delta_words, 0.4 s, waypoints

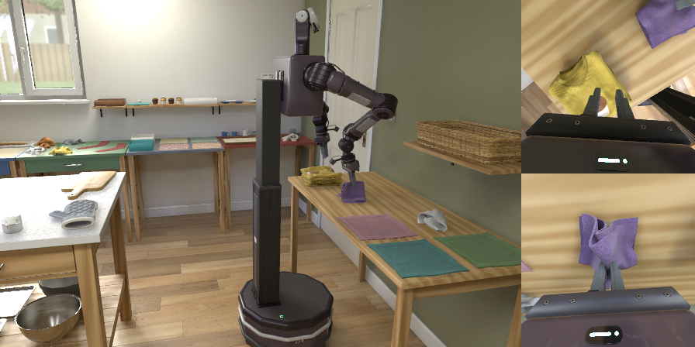R 483 584 1918, 25 97 6, -21 0 98, 8. L 371 493 2148, 18 98 -5, -46 4 -89, 26. Base. Camera 676, 0 27 96, 100 0 0

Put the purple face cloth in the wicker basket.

R left 8 up 120 near 1 tipaway 0 close 2 L right 0 B500500500
